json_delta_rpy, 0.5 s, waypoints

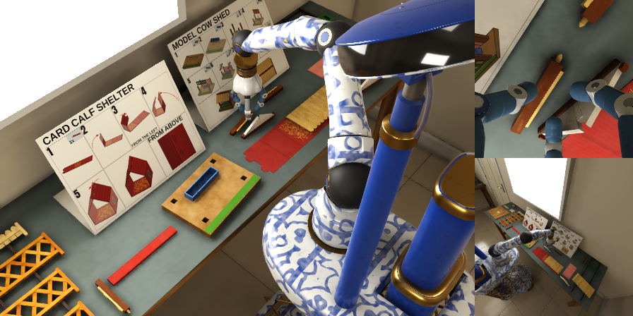R 540 -211 46, -7 -1 -100, -98 -16 7, 37, tips 0 -26 146, 23 13 147, -23 13 146. Base. Camera -253 730 1207, 44 -49 -75, -74 -67 0

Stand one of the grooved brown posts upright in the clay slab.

{"arm": {"position": {"x": 2.5, "y": 0.2, "z": -35.3}, "rotation": {"roll": -0.1, "pitch": -0.1, "yaw": 0.5}, "thumb": {"thumb_x": 0.0, "thumb_y": -0.1, "thumb_z": 0.1}, "index": {"index_x": -0.2, "index_y": 0.2, "index_z": 0.0}, "middle": {"middle_x": 0.2, "middle_y": -0.5, "middle_z": -0.3}}, "base": {"forward": -0.1, "left": -0.2, "turn_left": 0.0}}
